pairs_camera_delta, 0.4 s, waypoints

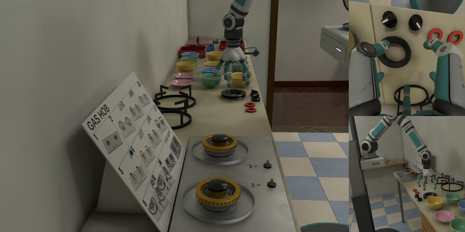R 255 -155 1597, 4 94 34, -83 23 -51, 121, tips 0 -69 147, 65 -21 147, 41 56 147, -40 55 147, -66 -21 147. Base. Camera 521, -4 -93 -35

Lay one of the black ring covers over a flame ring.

position x=+10 y=+4 z=+46 rotation rx=+0.4 ry=+0.0 rz=+0.0 grip=+1 index index_x=+0 index_y=+0 index_z=+0 middle middle_x=+0 middle_y=+0 middle_z=+0 ring ring_x=+0 ring_y=+0 ring_z=+0 little little_x=+0 little_y=+0 little_z=+0 | base forward=+0 left=+0 turn_left=+0.0
